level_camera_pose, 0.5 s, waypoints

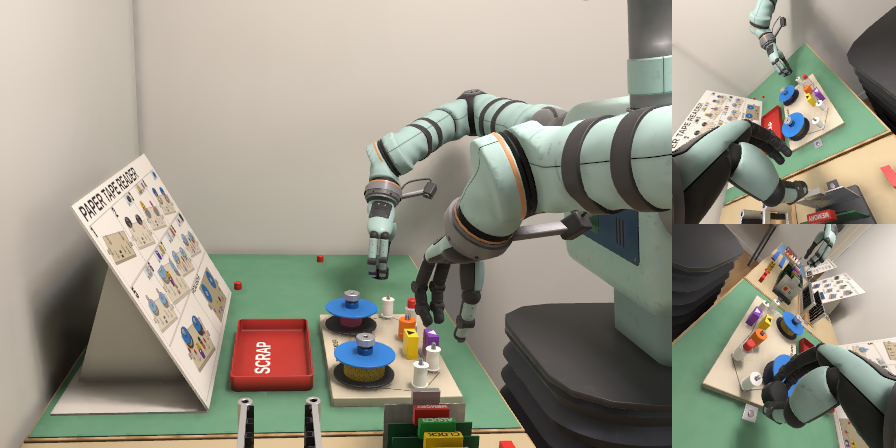R 86 346 1063, 0 100 0, -27 0 -96, 22, tips 13 21 104, 20 56 105, 5 55 105. L 125 266 644, 0 100 0, 42 0 -91, 33, tips 13 -17 104, 18 -62 105, 3 -62 105. Base. Camera 438, 1 25 97, 100 -3 0
R522586516500600500473500404022t500500500i500500500m500500500 L531566411500600500542500409033t500500500i500500500m500500500 B500500500

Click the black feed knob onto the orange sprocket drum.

R530588492500600500506500400007t501511498i499495499m500496498 L531567411500600500542500409033
